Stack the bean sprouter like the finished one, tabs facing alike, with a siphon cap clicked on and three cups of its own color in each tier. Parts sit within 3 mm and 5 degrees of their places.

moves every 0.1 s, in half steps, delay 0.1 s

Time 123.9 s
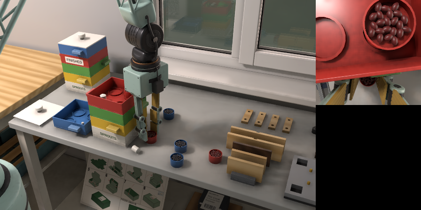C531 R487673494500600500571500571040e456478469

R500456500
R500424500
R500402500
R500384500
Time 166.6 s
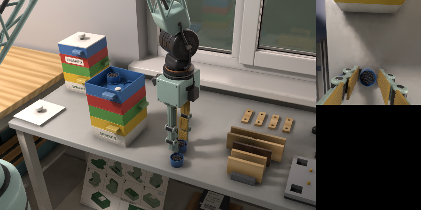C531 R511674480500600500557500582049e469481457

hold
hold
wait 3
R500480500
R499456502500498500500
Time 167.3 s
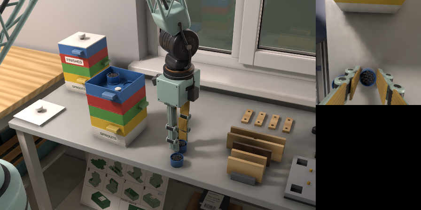C531 R511673480500600500557500582041e468480456

R490424507500486500500
R481404513499472502500
R468390522499464502500
R460390530499462502500
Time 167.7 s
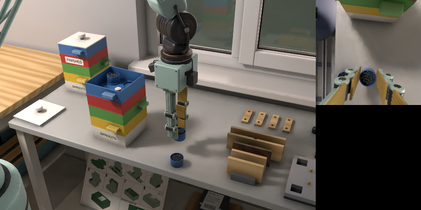C531 R508656482501600500545499589041e453469450

R450394536499462502500
R441398541499462502500
R434404547500460504500
R431410550500460504500
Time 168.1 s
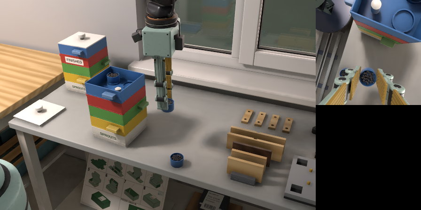C531 R497633490502600500518500598041e431458445

R426420554500460504500
R420424558500460504500
R414436562500462504500
R414452562502464505500
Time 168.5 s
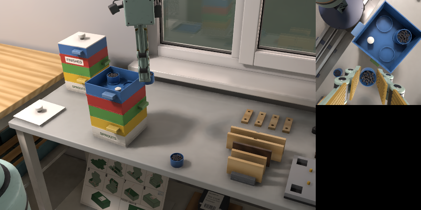C531 R481616501502600499489501599041e414452441

R438498544502474505500
R467538524502486505500
R490542511504494506500
hold
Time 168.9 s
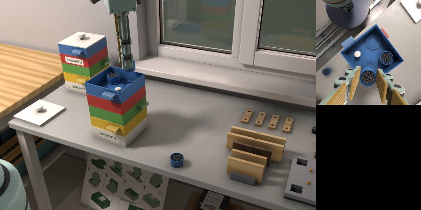C531 R470617509501600499473502596041e413453445

hold
hold
R500518500
R499536502
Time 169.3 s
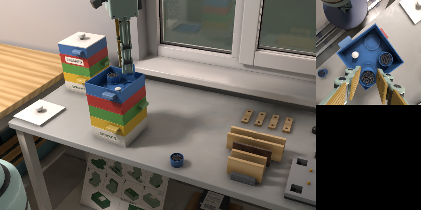C531 R470618509500600500473500596041e413453445

R501544503
R502540501
R500532500
R500524500
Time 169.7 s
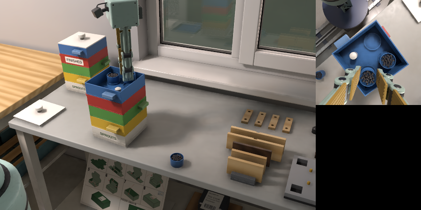C531 R470627510499600500473500596041e418455450

R498514499
R500510500
hold
hold
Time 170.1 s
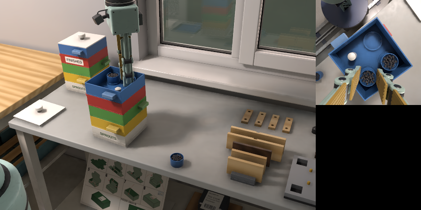C531 R470630509500600500473500596041e419456452

R500502500500500500510
R500502500500500500506
hold
hold
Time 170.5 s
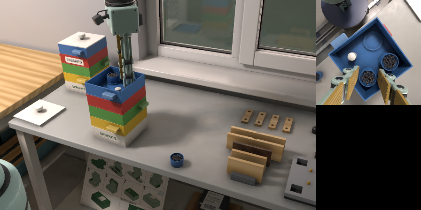C531 R470630509500600500473500596050e419456452

hold
hold
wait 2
R500468500
R505440494500502500500
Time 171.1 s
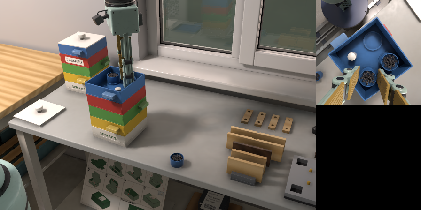C531 R470628510500600500473500596047e418455450

R530440463500510500500
R560468433500518500503
R577494410499522502500
R582512404498524499500
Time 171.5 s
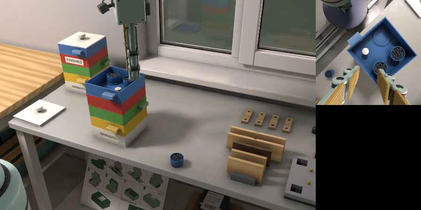C531 R480619497499600501483499599050e417453440

R584532404496524498500
R579544405496524498500
R577560410495524497500
R572572416495522496500
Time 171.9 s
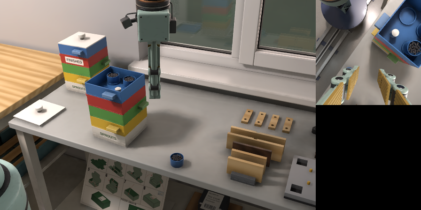C531 R498628477498600502501498600050e431456437

R561586425495522496500
R553598432495524496500
R542612451495524496500
R529618465495522496500
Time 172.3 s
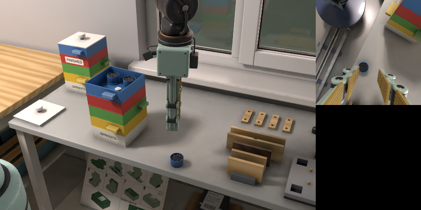C531 R509648464498600502518499598050e452465437

R516610479495516496500
R504590491495510496500
R499552497498504495500
hold
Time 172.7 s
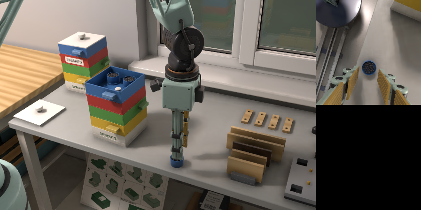C531 R511667461499600500526500596050e467475442

R498500499
hold
hold
hold
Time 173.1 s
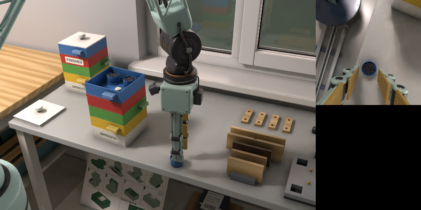C531 R511667461500600500526500597050e467475443

R500514500
R500526500
R502528501
R500520500
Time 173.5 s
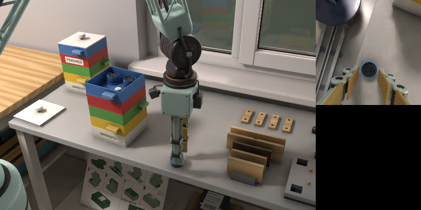C531 R511671461500600500526500597050e470478444

R500514500
R500510500
hold
hold
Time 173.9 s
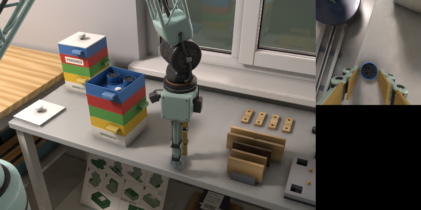C531 R511674461500600500526500597050e472479445

R500500500500500500487
hold
hold
hold
hold
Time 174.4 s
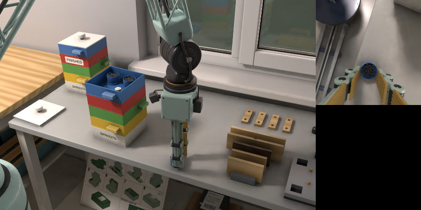C531 R511674461500600500526500597041e472479445

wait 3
R500480500
R498456504
R487426509500494500500
R476410518499486502500
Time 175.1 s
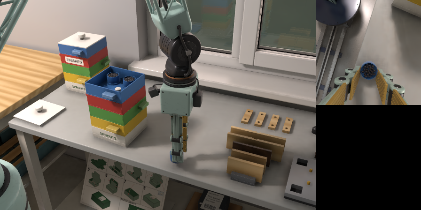C531 R511665462500600500525500597041e464473443

R461398526499482502500
R454398534499482502500
R444402540499482502500
R440406545501482503500
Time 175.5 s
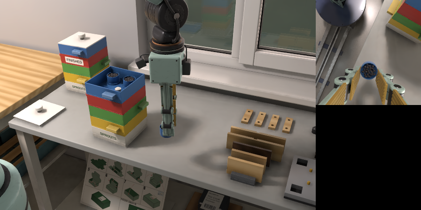C531 R501643469502600499512500599041e441460439

R433412549500482504500
R431416550502482505500
R428424555502482505500
R424428555502482505500
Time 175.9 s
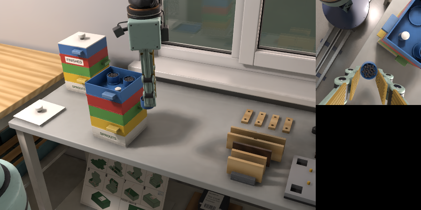C531 R486625479502600499498501600041e420452435

R419432560502482505500
R417436561502482505500
R412444565502482505500
R411456564502482505500
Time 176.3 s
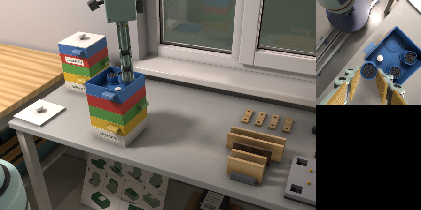C531 R469611492503600499485502599041e404448431

R410482566504482506500
R414510562504482506500
R445544543503488508500
R476562518504494506500
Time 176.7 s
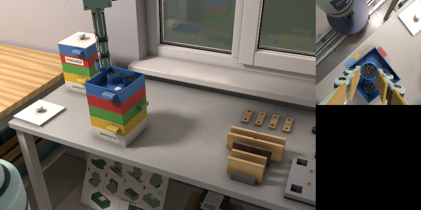C531 R452612504502600498474502596041e399448434

R498548504
hold
R501500498
hold
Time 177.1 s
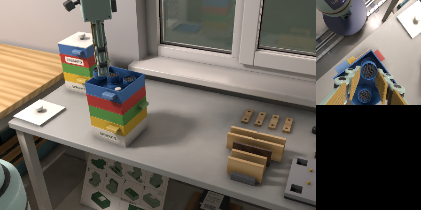C531 R452618504500600501473499596041e402449437

hold
hold
R500518500
R500536500
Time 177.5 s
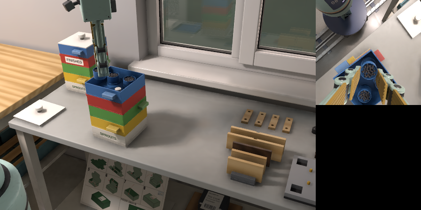C531 R452619504500600500473500596041e403449439

R502546501
R500540500
R500530500
R500522500
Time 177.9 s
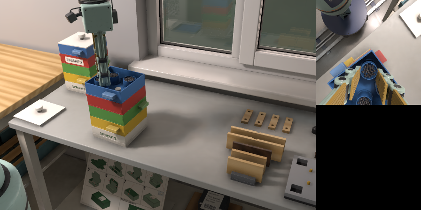C531 R452628504500600500473500596041e407452445

R498514499
R500510500
R500504500
R500502500
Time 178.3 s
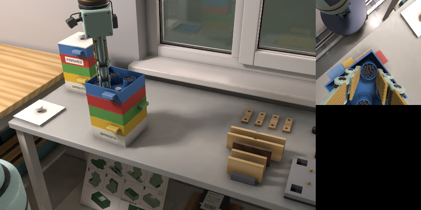C531 R452630504500600500473500596041e408452446

hold
hold
R500502500500500500510
R500502500500500500506
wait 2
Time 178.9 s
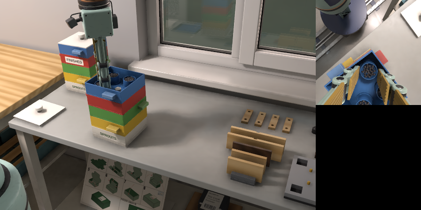C531 R452630504500600500473500596047e409452446

hold
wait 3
R500468500
R494440504500498500500
R456440519500488500500
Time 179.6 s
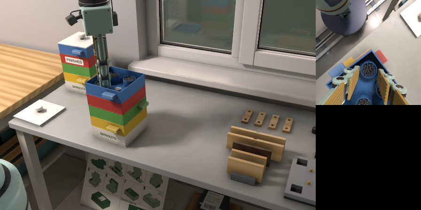C531 R451623504500600500472500596047e405450442

R417466541499478502500
R394486552499474502500
R388502552499472502500
R387516554501470503500
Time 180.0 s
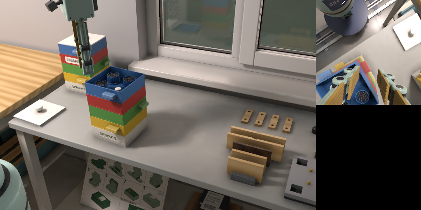C531 R431619514502600499456502590047e396449441

R387524554502470505500
R388532552502470505500
R387540554501470507500
R390550553503470508500
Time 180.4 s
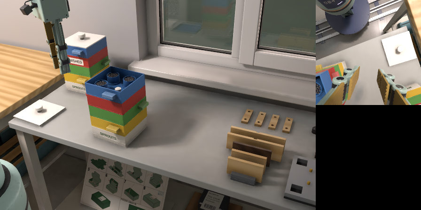C531 R408625525503600498437503578047e389451452

R395562551503470508500
R400576544504470506500
R410588542504470506500
R427602534503468508500
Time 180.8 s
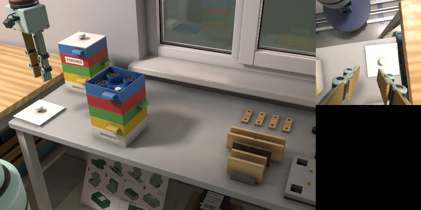C531 R387641535503600499422503562047e382458471

R444612527501470507500
R465608514502478505500
R484596506505486504500
R496560500
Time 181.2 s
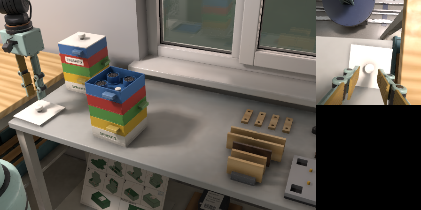C531 R379663539501600498412502548047e378470494

R498524499
hold
hold
R500516500
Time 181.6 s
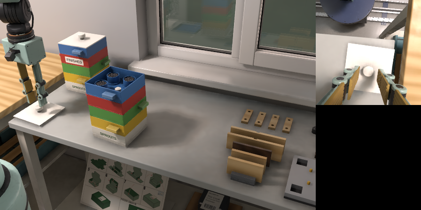C531 R379666539500600500412500548047e379472497

R501528498
R500532500
R501524498
R500516500
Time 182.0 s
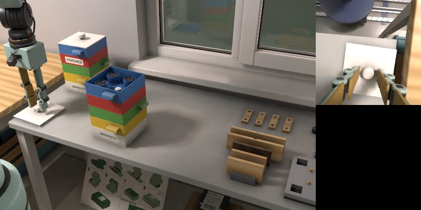C531 R379672539500600500412500548047e379475502

R500512500
hold
hold
hold
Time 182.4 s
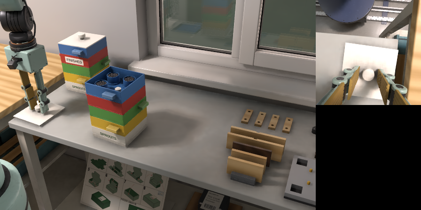C531 R379673539500600500412500548047e379476503

R500500500500500500475
hold
hold
hold
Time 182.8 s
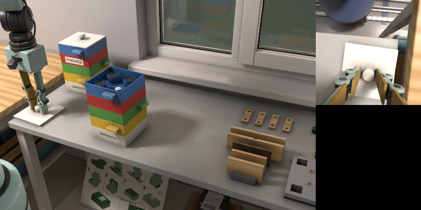C531 R379673539500600500412500548029e379476503

hold
hold
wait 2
R500480500
R503456499
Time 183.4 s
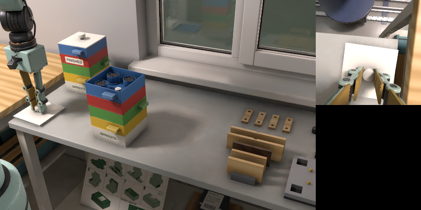C531 R379672539500600500412500548028e379475502

R519422493500496500500
R538400489500492500500
R559388481497492501500
R572392478498494499500
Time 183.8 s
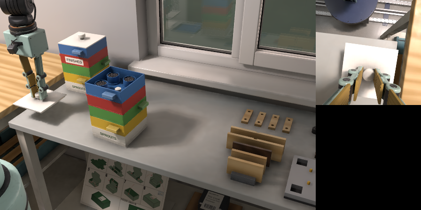C531 R386652537499600501410499544028e384463482

R583400477
R590404473
R597412472
R600418469497502497500
